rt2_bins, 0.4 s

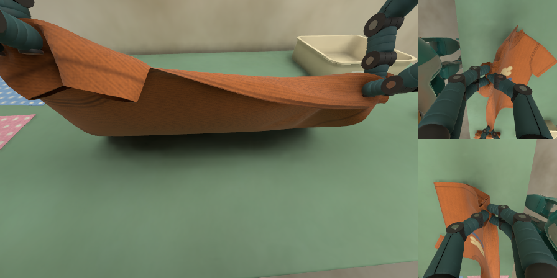R 340 -182 159, 0 0 -100, -100 -8 0, 0, tips 0 -5 146, 12 8 146, -12 9 147. L 289 119 217, 0 0 -100, 100 7 0, 0, tips 0 8 145, 12 -3 147, -12 -3 146. Base. Head 0 49. Camera 186 0 236, 66 0 -75, 0 -100 0

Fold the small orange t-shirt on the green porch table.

0 117 128 158 128 128 128 255 128 128 128 128 128 128 128 128 128 125 128 163 128 128 128 254 128 128 128 128 128 128 128 128 128 128 128 128 128 128
